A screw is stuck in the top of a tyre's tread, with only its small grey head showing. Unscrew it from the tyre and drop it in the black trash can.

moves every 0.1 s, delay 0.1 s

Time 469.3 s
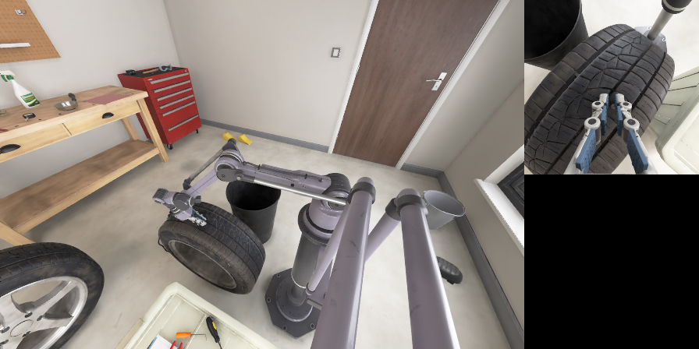C539 R426677377544589513525501403010

R500502500500500501500
hold
R499504501
R499506501
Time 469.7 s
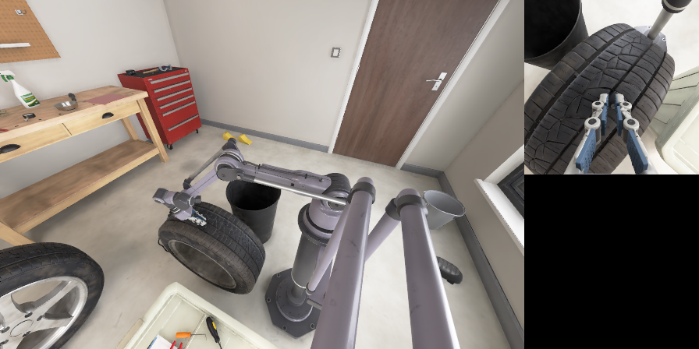C539 R426677377544589513525501403010

R499508502
R499510502
hold
R500509502
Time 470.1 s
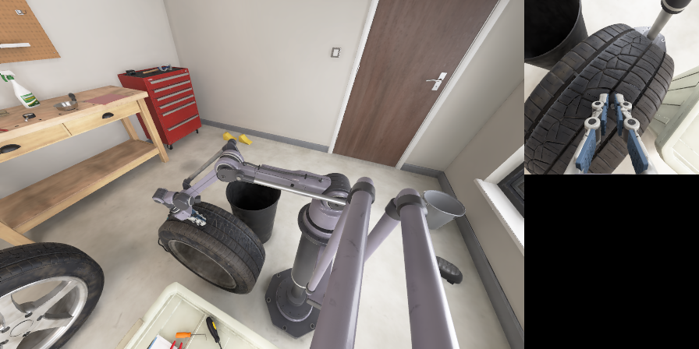C539 R425677377545589512525500403010

hold
hold
R498509503501500502503
hold
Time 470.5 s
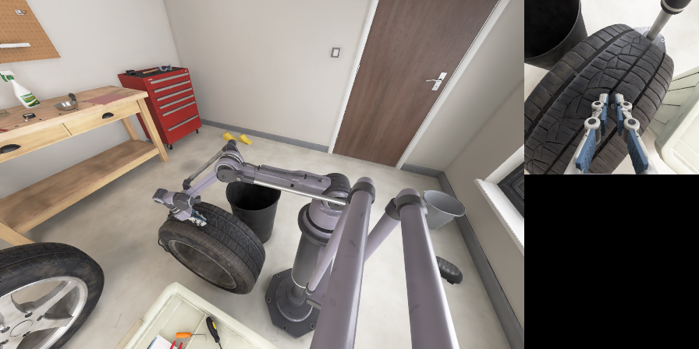C539 R425678377545588512525500403010

R499509502501500502495
hold
hold
hold
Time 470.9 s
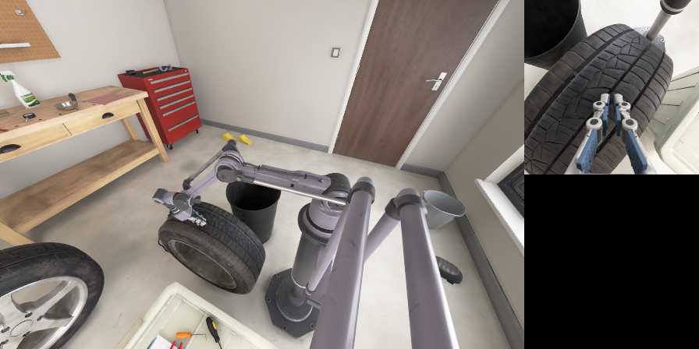C539 R425677376545589512526500403006

hold
R499510503
hold
R500511503501500501500
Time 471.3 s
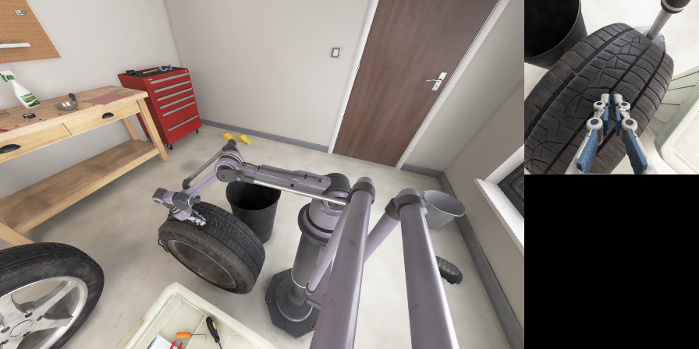C539 R425678376545589512525500403006

hold
hold
hold
hold
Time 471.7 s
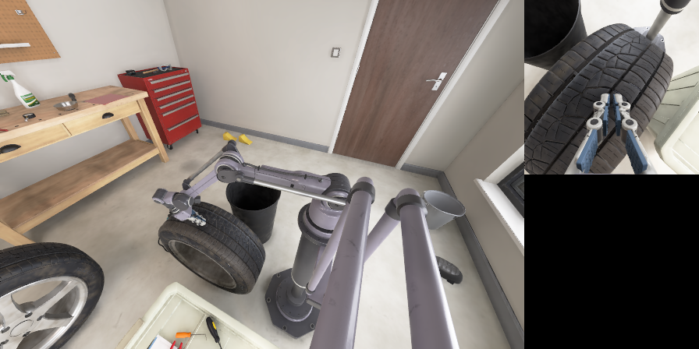C539 R425678376545589512525500403006

hold
R500506502501500501507
R499503501
R500501499
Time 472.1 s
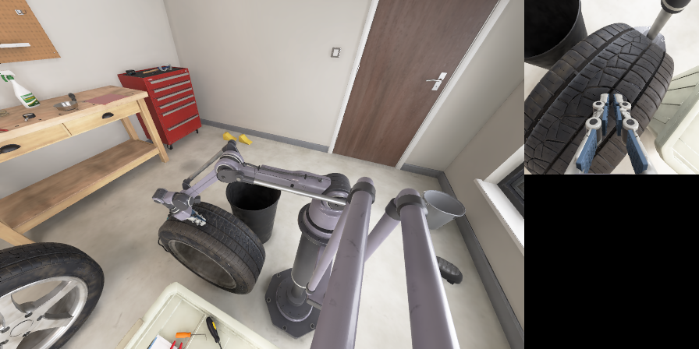C539 R425678377545589512525500403012

R500499498501500501496
R502498499500500501500
R504498501
hold
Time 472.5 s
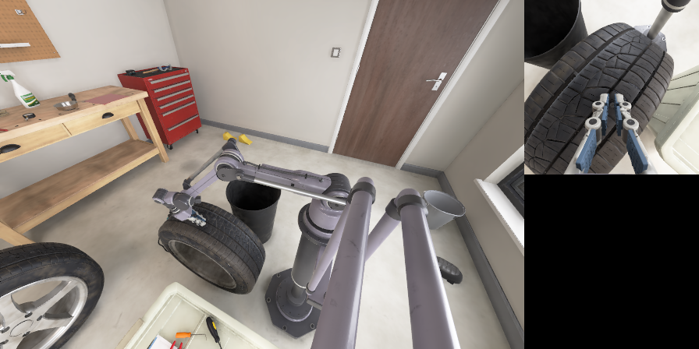C539 R426677376544589512525501403009

R501501501
R500501500
hold
hold
hold
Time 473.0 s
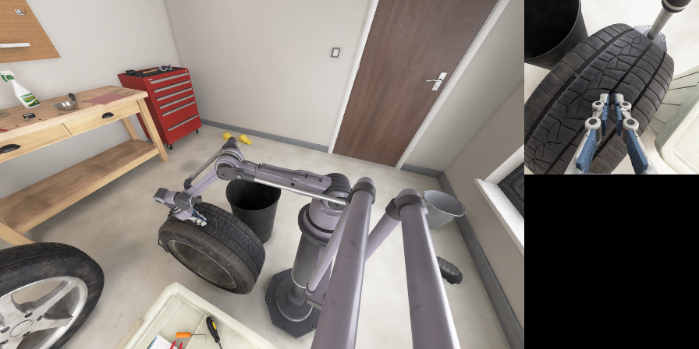C539 R426677376544589512525501403009

hold
R500501500
R500502500
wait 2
R500502501
R500504501
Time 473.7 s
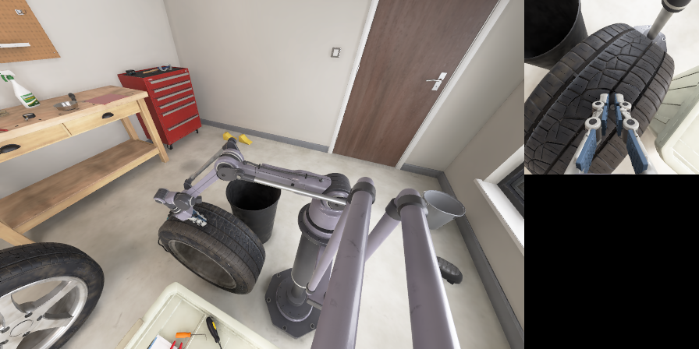C539 R426678376544589512525501403009

R500505501
R500506502
R500507502
hold
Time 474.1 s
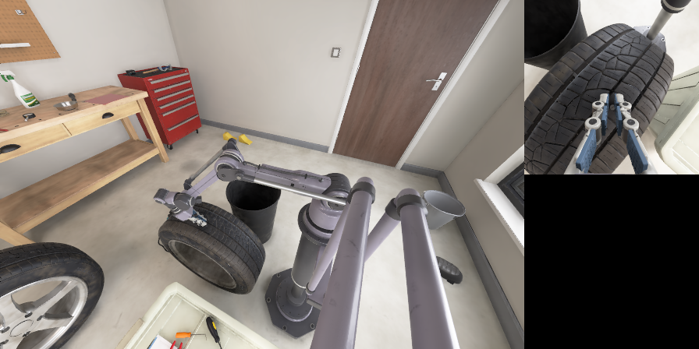C539 R426678376544589512525500403009

hold
R500506502500500501503
R500507502500500501503
R500507502501500500503
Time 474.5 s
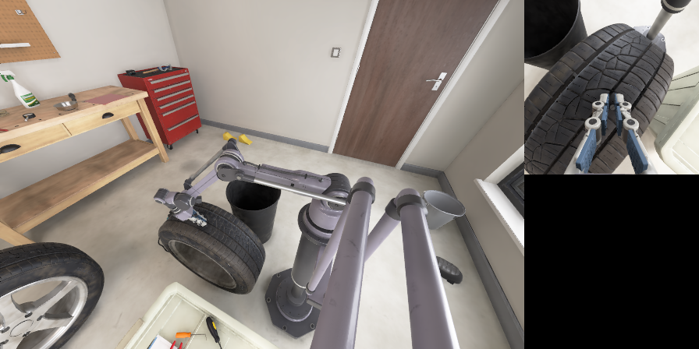C539 R426678376544589512525500403009

R500507501501501500496
R500507501500501501500
hold
hold
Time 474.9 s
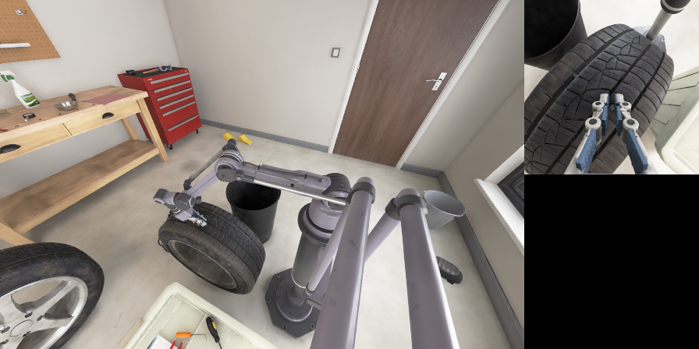C539 R426678376545589512525500403009

hold
hold
R499507502500500501491
hold
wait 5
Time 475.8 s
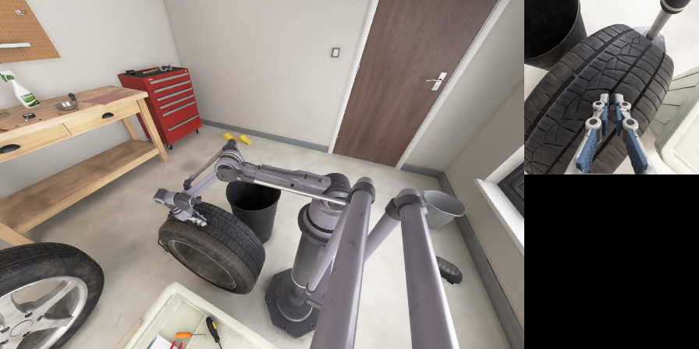C539 R426678376545589512525500403008

R499507503
hold
hold
hold
hold
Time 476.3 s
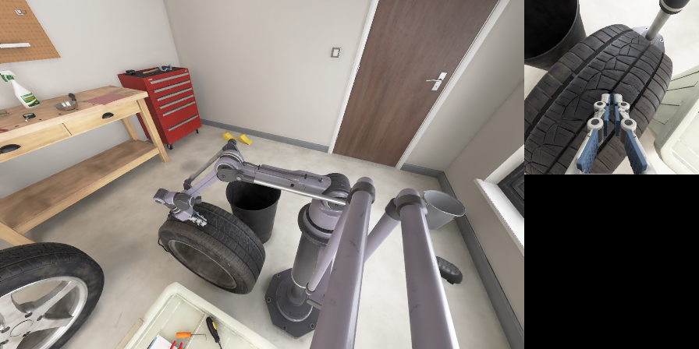C539 R426678376545589511525499403004

R499510503502493500500
R498512503502486499500
R498512503503484499500
R498512503503484499500
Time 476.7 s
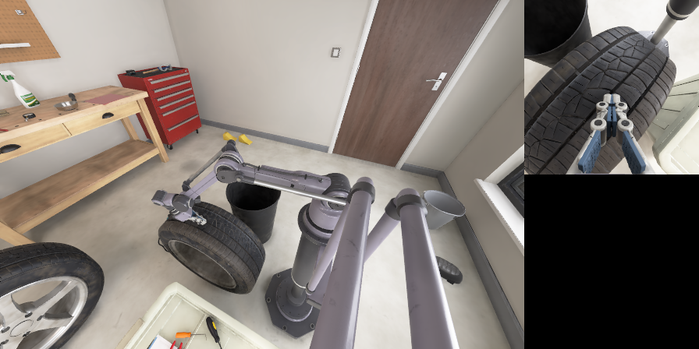C539 R426677377545587517534501406000

R499512502503483498500
R499512502503483498500
R499512502503484498500
R499512502503485498500
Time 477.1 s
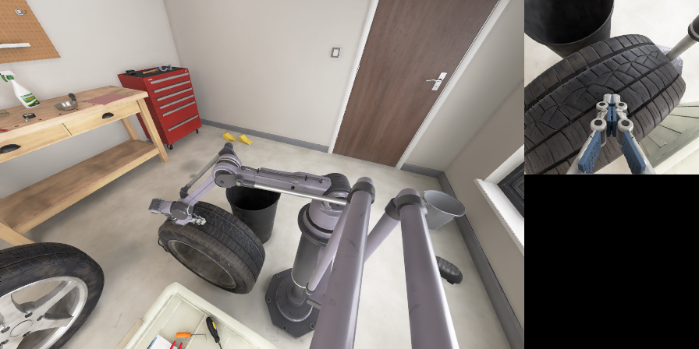C539 R425677377543584532556503417000

R499512502501490499500
hold
hold
R499507500
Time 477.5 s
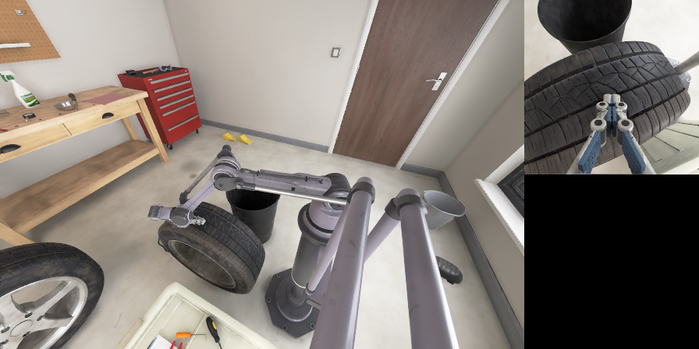C539 R425677377541582541567503426000

R499503499499500501510
R499500499500500501507
R499499499499501501500
R501499500498506502500
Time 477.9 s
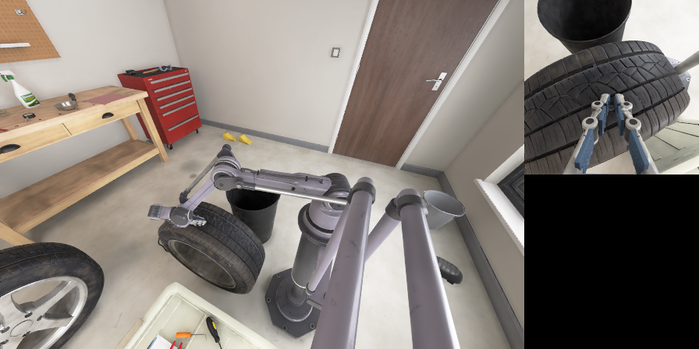C539 R424677376540582541567504426012

R503499501497512503497
R503499500496515503500
R502499500496514503500
R501500501498509502500
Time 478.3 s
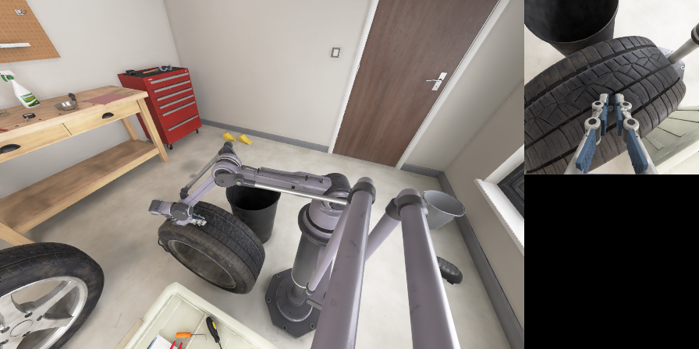C539 R425677376542584533558503418010

R501501500499503501500
hold
hold
hold
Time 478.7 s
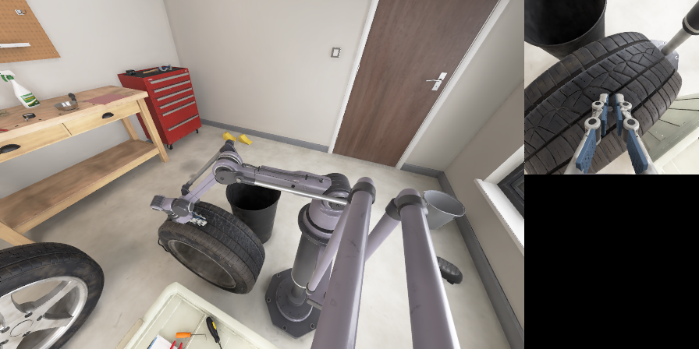C539 R426677376543586526548502413010

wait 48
R499499501
R498499501
hold
hold
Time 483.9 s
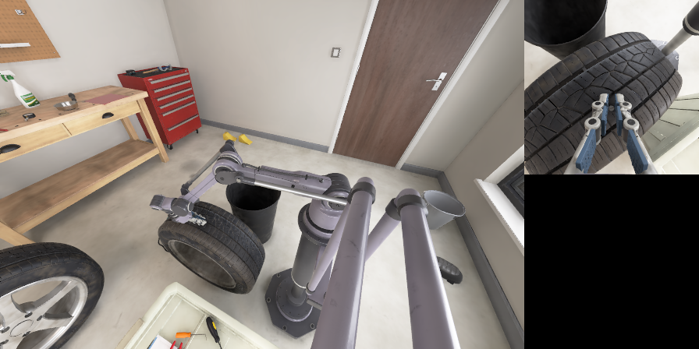C539 R425677377543586526548502413010

hold
R499500500499505501500
R499500500498510502500
R500500500498511503500
R500500500499510503500
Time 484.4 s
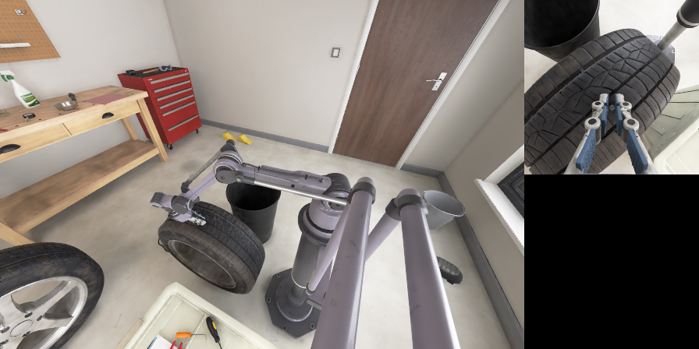C539 R425677377544588520540501408010

R500501500499507502500
hold
R500501500500500500500
hold
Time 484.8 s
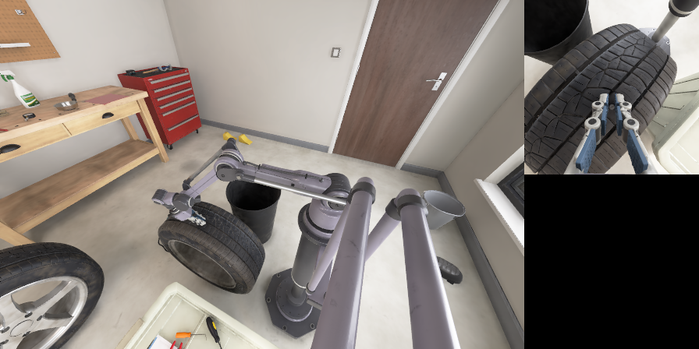C539 R425677377543589515532501405010

hold
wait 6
R500503500
R500505500
R499506501
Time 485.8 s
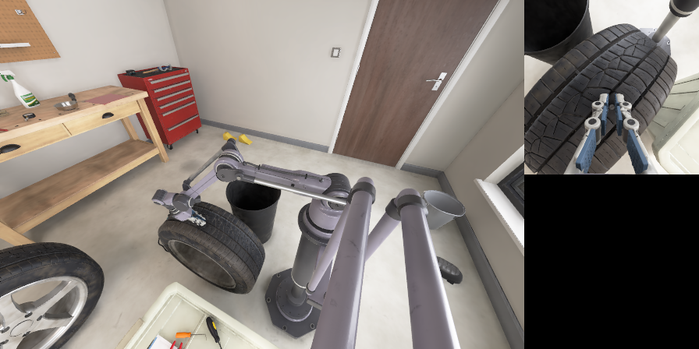C539 R425678377543589516533501405010

R497508502
R497508503
hold
hold
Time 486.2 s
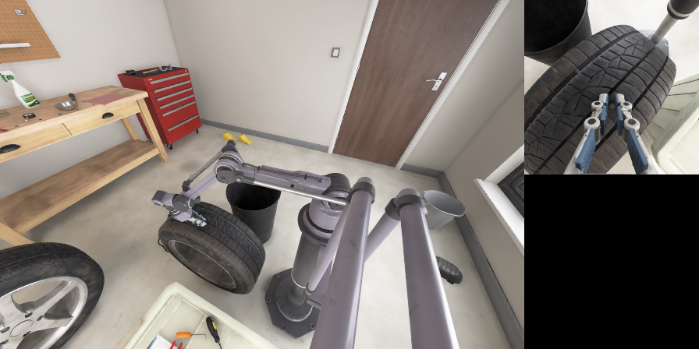C539 R425678376545588515532500405011

R498502502
R499497502
R501497501
R503499500
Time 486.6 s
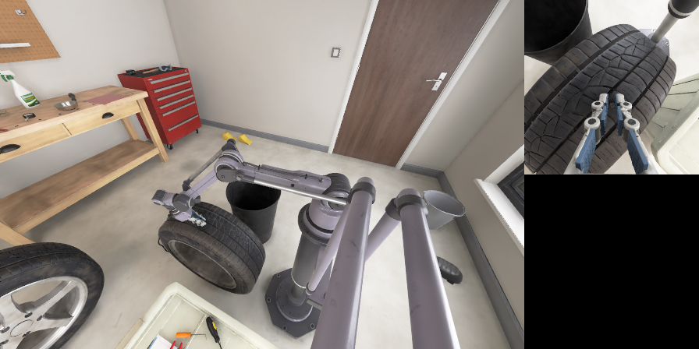C539 R425677376544589515533500405010

R503501498
R501502499
hold
R500501500
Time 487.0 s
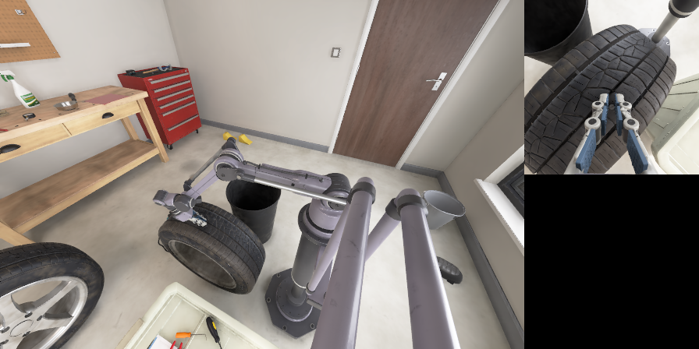C539 R426677376543589516533501405010

hold
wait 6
R500503500
R499505501
R499507501
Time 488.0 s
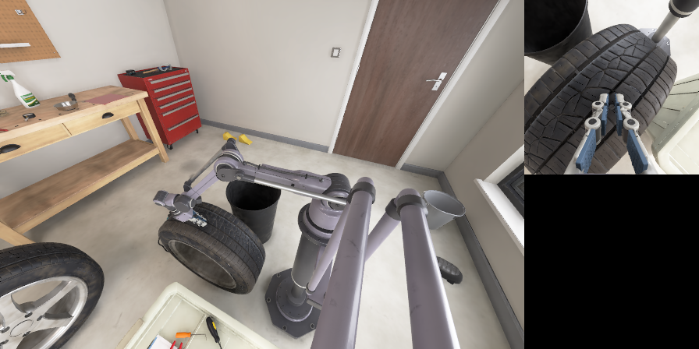C539 R426678376543589516533501405010

R499509501
hold
hold
R499510501
R499510501500500501490
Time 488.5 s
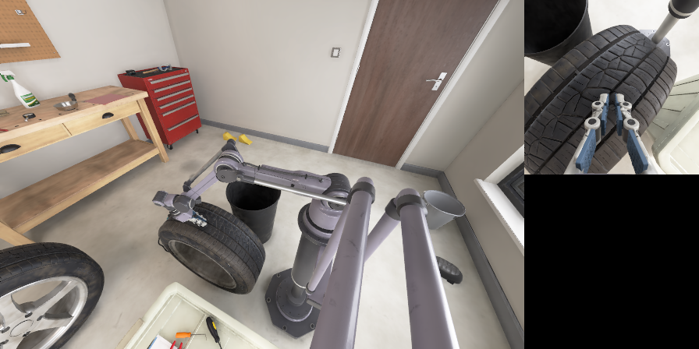C539 R426678376544588516533501405010

hold
hold
hold
hold
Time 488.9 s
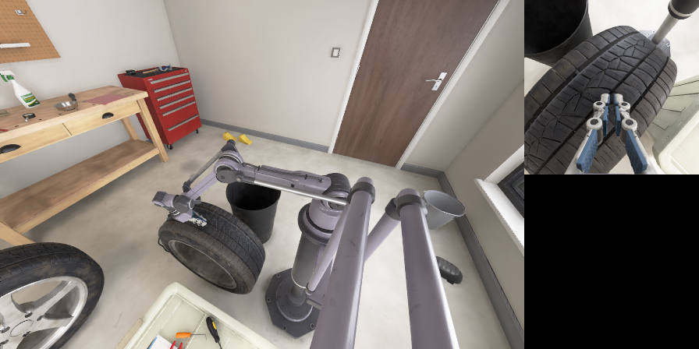C539 R426678376545588516532501405006

hold
hold
hold
R497510502501492500500
R495510503502484498500
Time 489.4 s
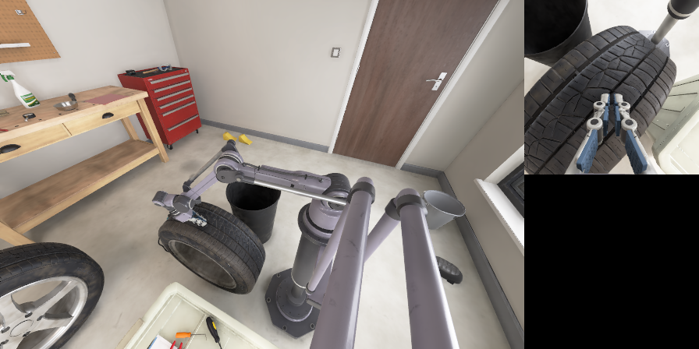C539 R426678376545588517534501406006

R495510503503481498500
R495510503504481498500
R496510502504481498500
R496510501504480498500
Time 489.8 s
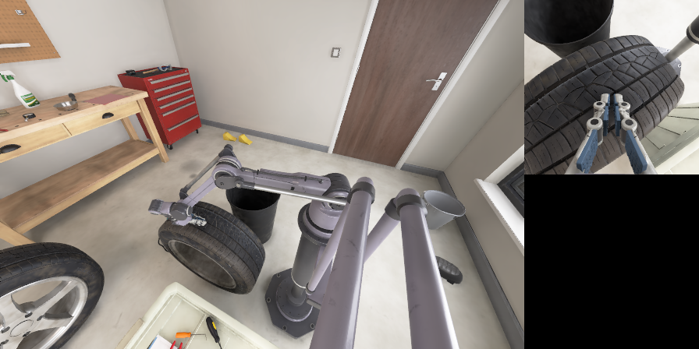C539 R425678376545583533557502418006

R496510501504480498500
R496510500504482498500
R496509501502488500500
R496510501
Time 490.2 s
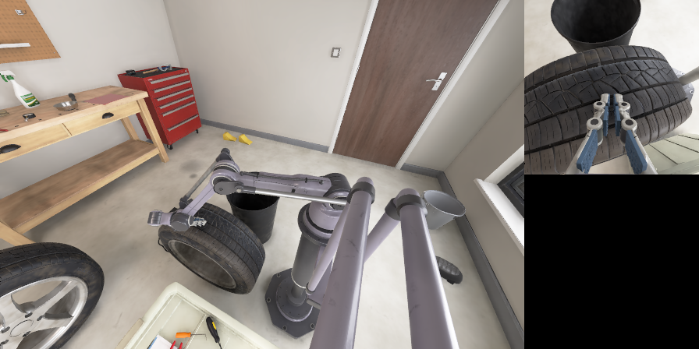C539 R425678376539578549576503435004

hold
hold
R497505498
R498502498498499502507
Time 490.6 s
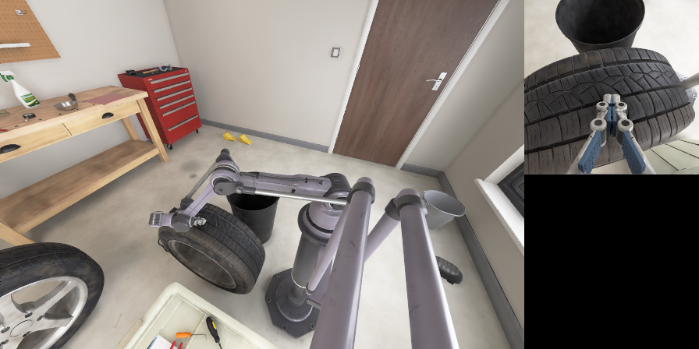C539 R425678377538577550577503436000

R498499499
R498497499498500502500
R501497498497505503500
R502497498496511503500
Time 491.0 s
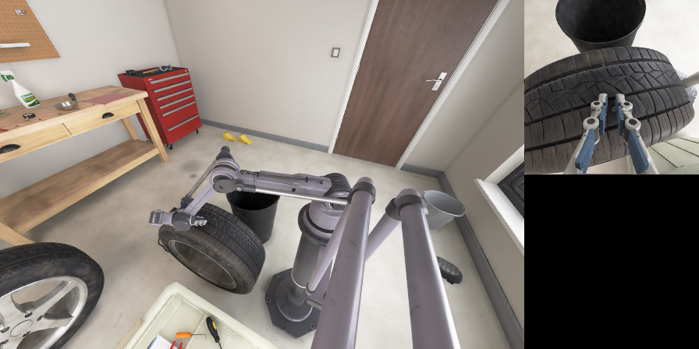C539 R425677377537579548577503436013

R502498499496513503500
R501499499496513503496
R501500500496514504500
R501501500496513504500
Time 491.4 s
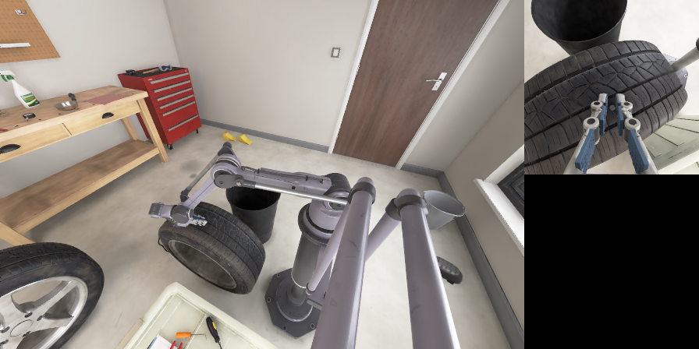C539 R426677376542584536562502422009

R500501500498507502500
R500501500499502500500
R500501499
R500501500500500500500
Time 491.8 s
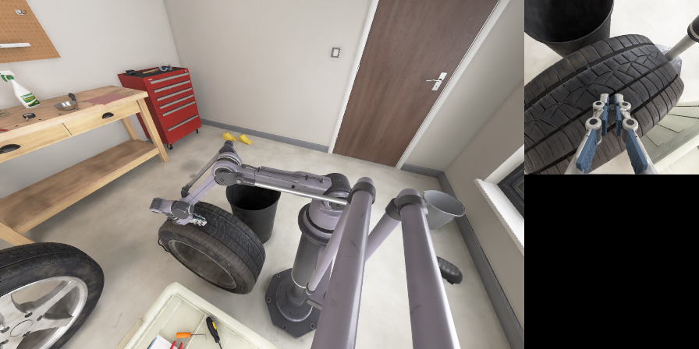C539 R426677376543585529555502416008

hold
hold
R500500500500495499500
R499500500499490498500
R499500500499493498500
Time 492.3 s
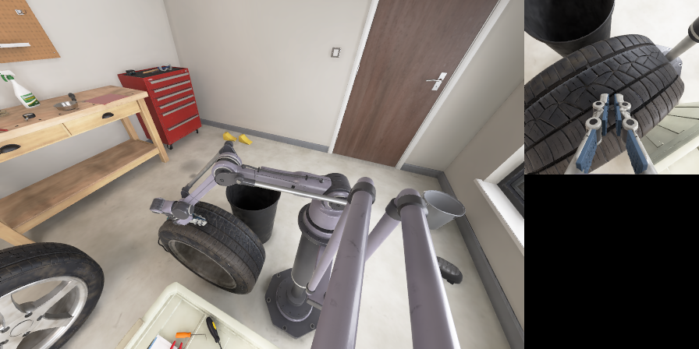C539 R426677376542585531557501418008

R500500500500498499500
hold
hold
hold
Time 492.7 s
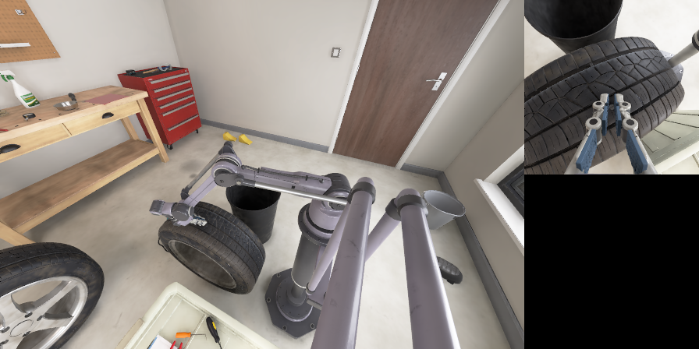C539 R426677376542585533562500422008

R500503500
R500505501
R499507501
R498508501
R498509501
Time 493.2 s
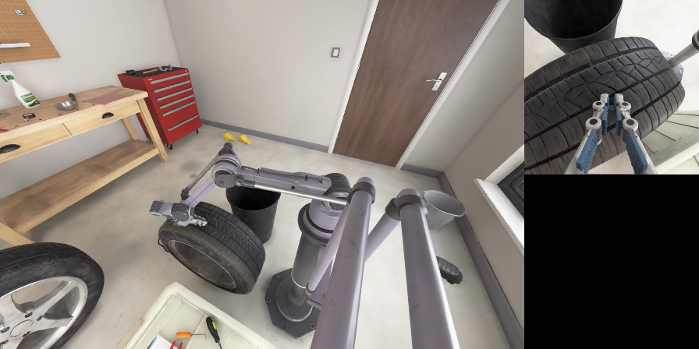C539 R426678376542584533562500421008

hold
hold
R499502500
R500497500
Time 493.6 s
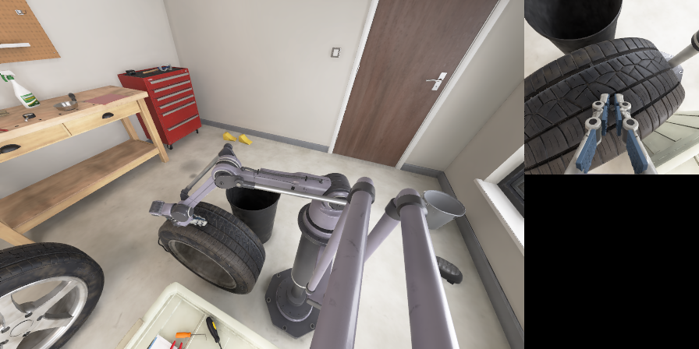C539 R425678376543584533562499421008

R500496499
R500497499
R500500499
R500502500
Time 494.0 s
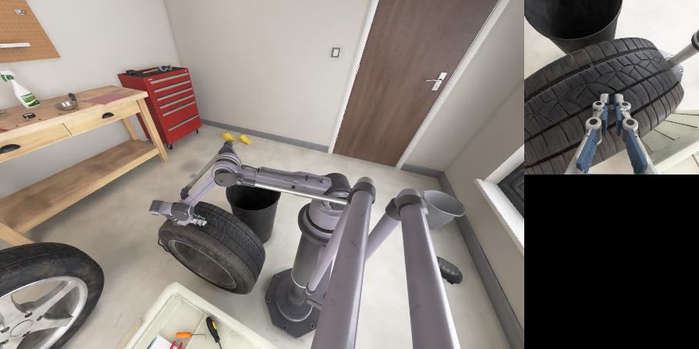C539 R426677376542585533562500422008

hold
hold
hold
R499499500500500500505
R499499499
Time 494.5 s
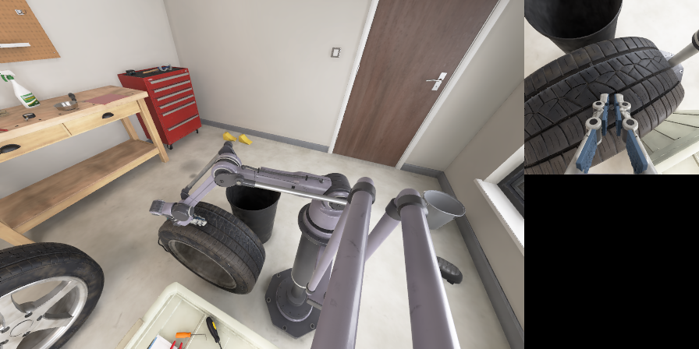C539 R426677376542585533562500422008

hold
R501500500501500500497
hold
R500501501
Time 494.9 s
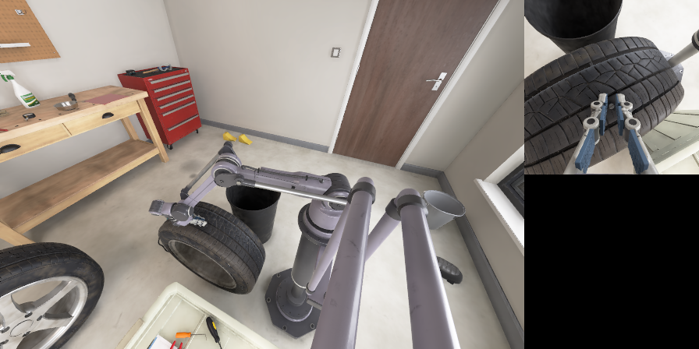C539 R425677376542585533562500422010

hold
hold
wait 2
R501500500
R501501500
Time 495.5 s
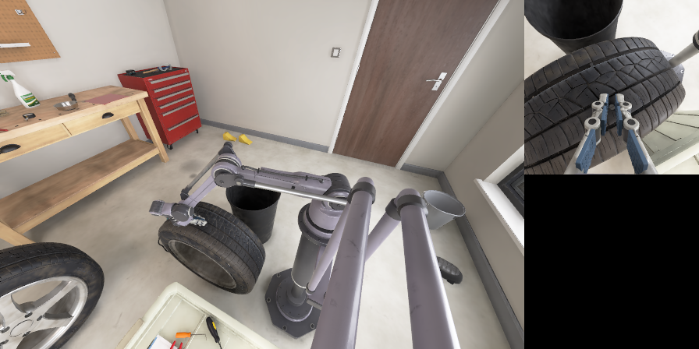C539 R425677376542584534562500422010

hold
hold
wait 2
R499500499
hold
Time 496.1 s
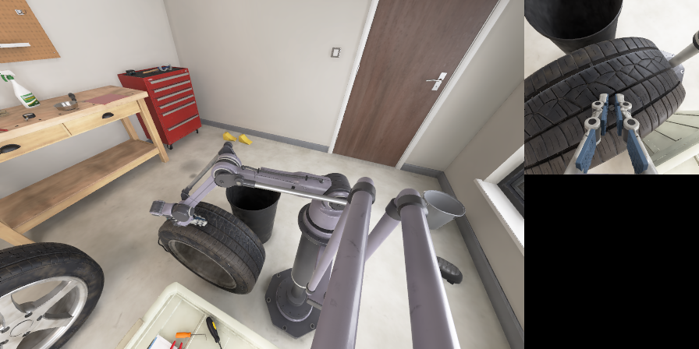C539 R426678376542584533562500422010

R500500500
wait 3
R500503500
R499505500
R499506500
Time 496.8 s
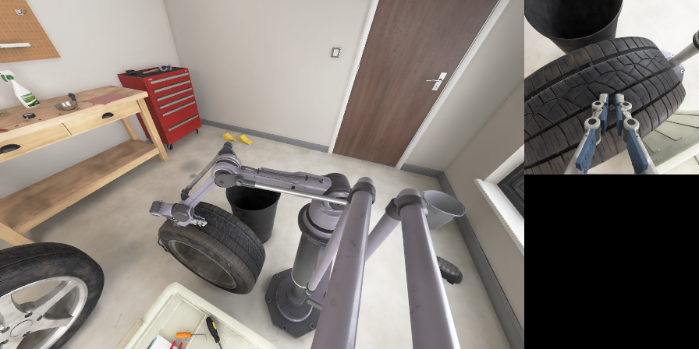C539 R426678376542584534562501422010

R499509501
hold
hold
R499510500
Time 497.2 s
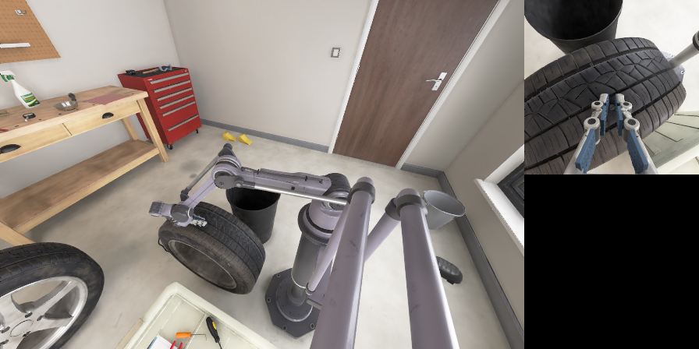C539 R425678376543584534562501421011

R499511500499500501489
hold
hold
hold
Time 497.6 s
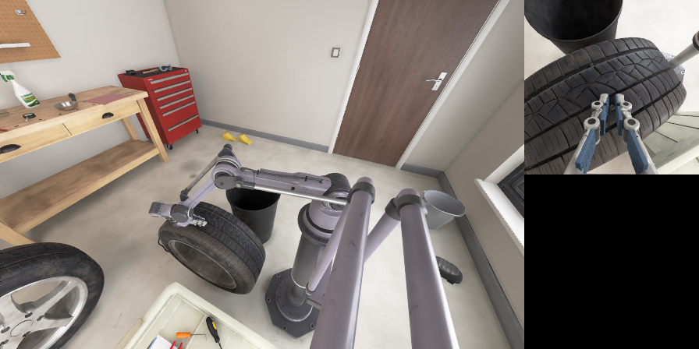C539 R425678376543583534562501421009

hold
hold
R498511501499499502500
hold
hold
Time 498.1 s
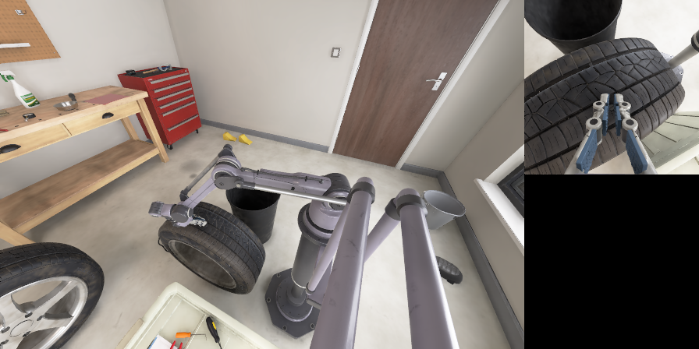C539 R425678376543583534562500421007

R497510502501493500500
R495510502503486499500
R495509502504483499500
R495509501504482498500
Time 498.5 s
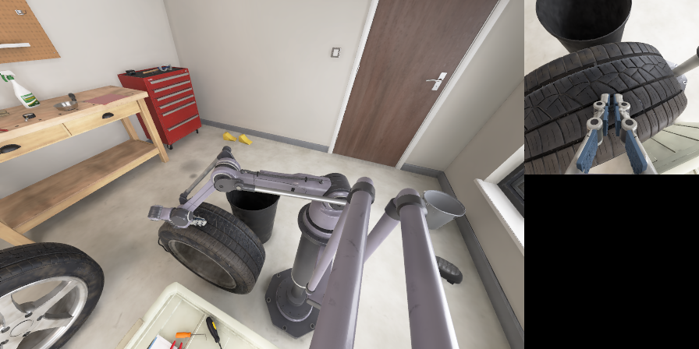C539 R425678376542581540569500427006

R496510500505483498500
R496510500505483499500
R496510500504482499500
R496509499504483499500
